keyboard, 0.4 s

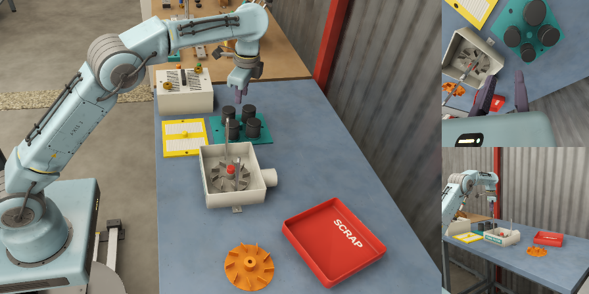R 79 535 804, 0 100 1, 40 0 92, 34. Base. Camera 715, 2 68 73, 100 -3 0

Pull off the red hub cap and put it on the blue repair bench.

> a6 r10 s92 e41
